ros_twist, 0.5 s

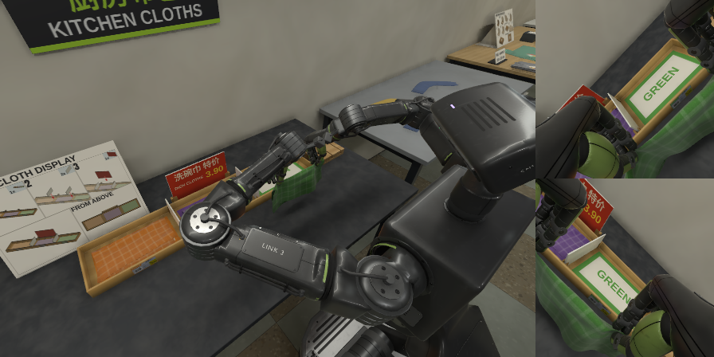R 474 -78 193, -1 1 -100, 98 19 -1, 1, tips 15 29 124, 21 44 123, 5 46 125, -13 47 122, -28 49 109. L 478 82 192, 0 0 -100, -98 21 0, 0, tips 15 -33 124, 20 -45 124, 4 -44 124, -13 -47 122, -28 -49 109. Base. Camera -18 486 764, 60 -44 -66, -61 -79 -2

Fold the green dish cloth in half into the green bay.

right_twist: {linear: {x: 0.000, y: 0.000, z: 0.000}, angular: {x: 0.00, y: 0.00, z: 0.00}}
right_gripper: {position: 0.000}
right_thumb: {thumb_x: 0.000, thumb_y: 0.000, thumb_z: 0.000}
right_index: {index_x: 0.000, index_y: 0.000, index_z: 0.000}
right_middle: {middle_x: 0.000, middle_y: 0.000, middle_z: 0.000}
right_ring: {ring_x: 0.000, ring_y: 0.000, ring_z: 0.000}
right_little: {little_x: 0.000, little_y: 0.000, little_z: 0.000}
left_twist: {linear: {x: 0.000, y: 0.000, z: 0.000}, angular: {x: 0.00, y: 0.00, z: 0.00}}
left_gripper: {position: 0.000}
left_thumb: {thumb_x: 0.000, thumb_y: 0.000, thumb_z: 0.000}
left_index: {index_x: 0.000, index_y: 0.000, index_z: 0.000}
left_middle: {middle_x: 0.000, middle_y: 0.000, middle_z: 0.000}
left_ring: {ring_x: 0.000, ring_y: 0.000, ring_z: 0.000}
left_little: {little_x: 0.000, little_y: 0.000, little_z: 0.000}
cmd_vel: {linear: {x: 0.000, y: -0.111}, angular: {z: -0.003}}
